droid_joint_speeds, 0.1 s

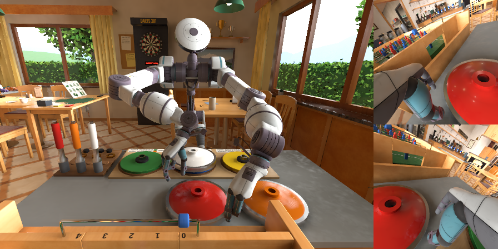R joints 111 28 -104 95 -134 89 -48, 807 -92 59, 13 9 -99, 57 -82 0, 35, tips 21 20 153, 21 96 154, 9 54 93. L joints 101 17 -73 35 93 -51 -25, 1013 114 58, -10 -12 -99, -82 57 1, 35, tips 21 -20 153, 22 -97 155, 8 -54 93. Torso joints 406. Base. Camera 1502 -51 505, -96 1 -29, 1 100 1

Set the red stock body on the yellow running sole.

[-0.11, -0.06, -0.05, -0.12, -0.09, -0.09, 0.05, 0.70, 0.000, 0.000, 0.000, 0.000, 0.000, 0.000, 0.000, 0.000, 0.000, -0.09, -0.09, 0.07, -0.19, 0.01, 0.07, -0.18, 0.70, 0.000, 0.000, 0.000, 0.000, 0.000, 0.000, 0.000, 0.000, 0.000, 0.000, 0.000, 0.000, 0.00]
